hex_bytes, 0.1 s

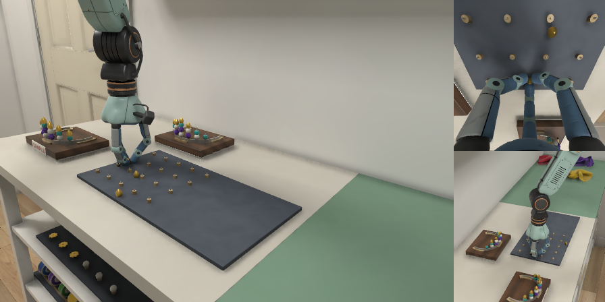R -219 281 686, 0 100 1, -95 1 -32, 7, tips 0 -11 146, 11 6 146, -10 6 146. Base. Camera 303, 1 35 94, 100 -4 0

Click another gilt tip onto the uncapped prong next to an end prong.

7FE7FF7AC800800800FFF800800800800800800800800800800800800
